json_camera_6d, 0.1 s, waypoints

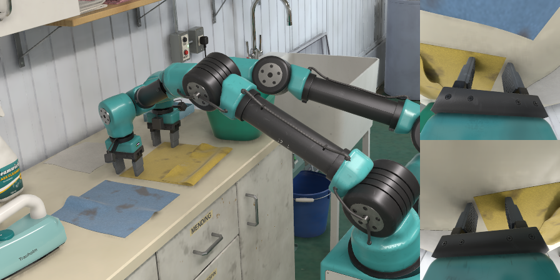R -144 7 2000, 7 95 31, 90 7 -42, 55. L -237 85 1814, 14 88 45, -90 -8 43, 54. Camera 1635, -7 -93 -36
{"right": {"position": [-0.144, 0.007, 2.000], "rotation": [0.420, -0.315, 0.851, 0.905, 0.071, -0.420], "gripper": 0.055}, "left": {"position": [-0.237, 0.085, 1.814], "rotation": [-0.414, 0.465, -0.782, -0.900, -0.077, 0.430], "gripper": 0.054}}

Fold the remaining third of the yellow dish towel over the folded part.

{"right": {"position": [-0.143, 0.012, 2.003], "rotation": [0.421, -0.313, 0.851, 0.904, 0.068, -0.422], "gripper": 0.055}, "left": {"position": [-0.236, 0.090, 1.816], "rotation": [-0.406, 0.469, -0.784, -0.903, -0.076, 0.422], "gripper": 0.055}}
